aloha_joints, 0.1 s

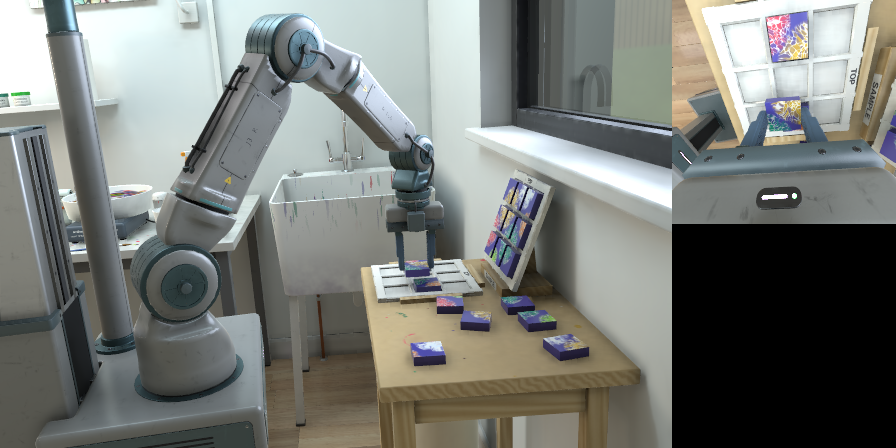R joints -20 29 13 103 -8 49 -44, 493 246 55, 0 -1 -100, 99 -16 0, 47. Torso joints 434. Camera 201 -848 434, 12 96 -25, 99 -14 -8
[-0.345, 0.499, 0.225, 1.806, -0.148, 0.858, -0.774, 0.43, 0.434]

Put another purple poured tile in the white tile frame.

[-0.376, 0.566, 0.230, 1.700, -0.161, 0.893, -0.764, 0.38, 0.434]
